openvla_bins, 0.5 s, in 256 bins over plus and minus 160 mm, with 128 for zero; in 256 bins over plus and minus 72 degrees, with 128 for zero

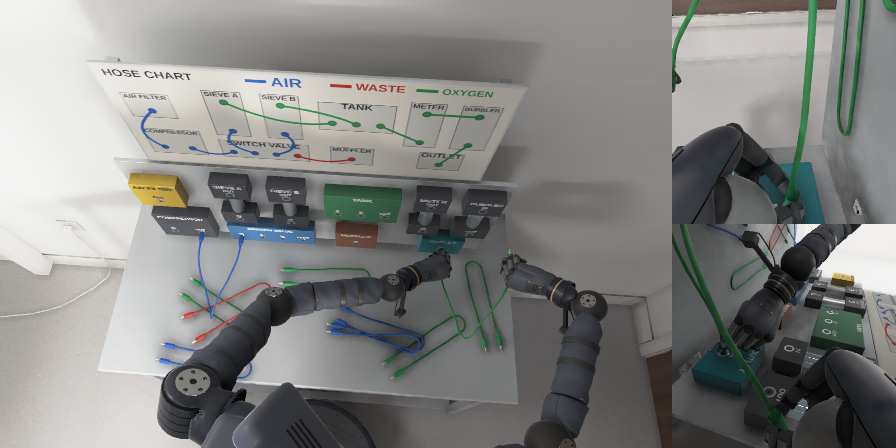R 444 95 1263, -5 -54 84, -100 5 -2, 2, tips 15 35 124, 16 58 126, 7 45 63, -10 43 55, -22 42 50. L 301 93 1437, 29 -48 83, -95 -7 30, 2, tips 17 -34 124, 16 -56 125, 7 -45 63, -10 -43 56, -22 -41 51. Base. Camera 1442, -1 -42 -91

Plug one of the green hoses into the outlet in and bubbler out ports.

127 128 129 128 128 128 0 128 128 128 128 128 128 128 128 128 128 128 128 128 128 128 127 127 128 128 128 128 17 126 154 138 124 102 140 128 128 128 128 128 128 128 128 128 128 128 128
